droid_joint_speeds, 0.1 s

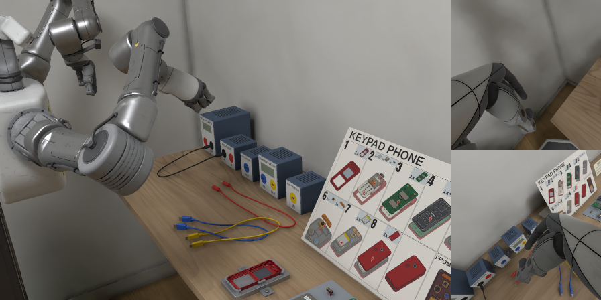R joints 38 92 7 130 -93 89 -55, 467 -294 327, 46 59 -67, 58 -76 -28, 9, tips 17 33 123, 18 69 124, 7 47 80, -11 43 72. L joints 136 53 -86 135 -55 102 -9, 287 128 292, 5 -7 -100, -35 -93 4, 10, tips 17 -32 122, 18 -69 123, 7 -47 80, -11 -43 71. Torso joints 622. Base. Camera 4 -1395 670, 40 83 -38, 88 -46 -8

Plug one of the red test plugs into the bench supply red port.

[0.31, -0.04, -0.55, -0.07, 0.05, -0.23, -0.38, 0.91, 0.000, 0.000, 0.000, 0.000, 0.000, 0.000, 0.000, 0.000, 0.000, 0.000, 0.000, 0.000, -0.01, 0.00, -0.01, 0.01, -0.01, -0.01, 0.01, 0.91, 0.000, 0.000, 0.000, 0.000, 0.000, 0.000, 0.000, 0.000, 0.000, 0.000, 0.000, 0.000, 0.004, 0.000, 0.000, 0.00]
